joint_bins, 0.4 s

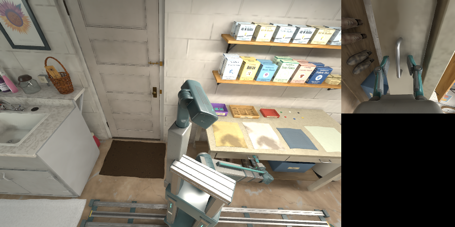R joints 54 65 89 90 79 -78 -23, 580 -367 760, 85 46 -26, 23 13 97, 44. Torso joints 597. Base. Camera -509 -13 1982, 66 36 -66, 50 -86 4

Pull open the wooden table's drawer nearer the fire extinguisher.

128 128 128 128 128 128 128 6 128 128 128 128
